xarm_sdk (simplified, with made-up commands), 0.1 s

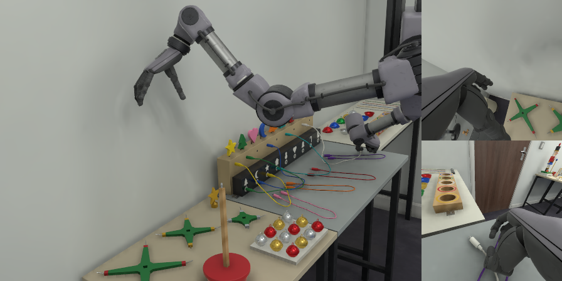R 177 -698 21, 23 -39 -89, -88 -47 -2, 6, tips 15 31 108, 22 62 110, 5 43 75, -11 40 66, -27 38 59. L 694 237 497, -6 9 -99, -86 -51 1, 96, tips 15 12 123, 26 -105 124, 5 -106 125, -16 -106 122, -40 -102 103. Base. Camera 128 1345 806, 34 -88 -34, -94 -34 -6
right.set_servo_cartesian([176.6, -698.4, 21.1, -178.9, -26.8, -62.3])
right.set_gripper_position(57)
right.move_thumb(15.4, 31.0, 108.2)
right.move_index(22.2, 61.5, 109.9)
right.move_middle(5.0, 43.4, 74.5)
right.move_ring(-11.3, 39.8, 65.7)
right.move_little(-27.1, 37.7, 59.3)
left.set_servo_cartesian([693.7, 237.2, 496.9, 179.7, 6.0, -59.1])
left.set_gripper_position(850)
left.move_thumb(15.0, 12.0, 123.1)
left.move_index(25.9, -105.4, 124.4)
left.move_middle(5.0, -106.2, 125.3)
left.move_ring(-16.1, -106.3, 121.7)
left.move_little(-39.7, -102.0, 103.2)
base.move(0.0, 0.0, 0.0)

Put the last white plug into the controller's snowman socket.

right.set_servo_cartesian([186.4, -701.9, 19.1, -178.9, -26.8, -63.3])
right.set_gripper_position(77)
right.move_thumb(15.4, 29.1, 108.2)
right.move_index(22.2, 63.2, 109.9)
right.move_middle(5.0, 43.4, 74.6)
right.move_ring(-11.5, 39.8, 65.8)
right.move_little(-27.3, 37.6, 59.4)
left.set_servo_cartesian([693.8, 237.3, 497.0, 179.7, 6.0, -59.1])
base.move(-0.2, 0.0, 0.0)
